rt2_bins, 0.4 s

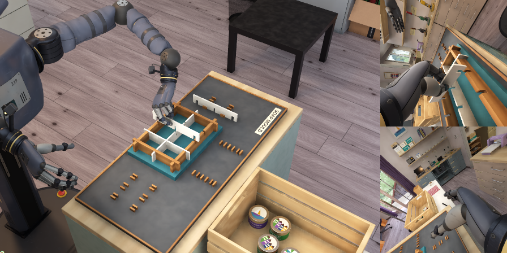R 517 -139 325, 63 66 -41, 71 -71 -6, 96, tips 15 -12 123, 21 106 124, 4 106 125, -13 107 122, -28 104 102. L 520 315 108, 48 -10 -87, 10 99 -6, 0, tips 14 -40 125, 23 -55 125, 6 -55 126, -10 -43 56, -22 -42 51. Camera 1234 -667 1273, -38 60 -70, 85 53 -1

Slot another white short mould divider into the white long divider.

0 128 128 128 128 128 128 0 128 128 128 128 128 128 128 128 128 128 128 128 128 128 128 128 128 112 127 127 127 255 128 128 128 128 128 128 128 128 128 128 128 128 128 128 128
